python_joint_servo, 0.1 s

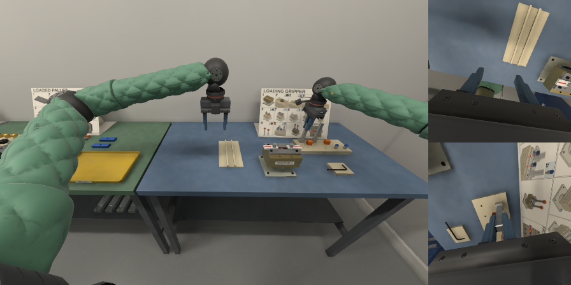R joints 94 43 -90 79 -88 93 114, 928 -318 123, 0 0 -100, 98 21 0, 13. L joints 95 44 -79 117 99 -101 87, 665 135 212, 0 0 -100, 23 -97 0, 68. Torso joints 585. Base. Camera 150 19 510, 79 19 -58, 23 -97 0
right.servo_j([1.638, 0.744, -1.570, 1.375, -1.538, 1.620, 1.988])
right.gripper.move(0.013)
left.servo_j([1.654, 0.774, -1.381, 2.040, 1.732, -1.764, 1.520])
left.gripper.move(0.068)
torso.move(0.585)
base.move(0.000, 0.000, 0.000)

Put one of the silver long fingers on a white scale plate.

right.servo_j([1.641, 0.744, -1.569, 1.374, -1.537, 1.624, 1.987])
right.gripper.move(0.000)
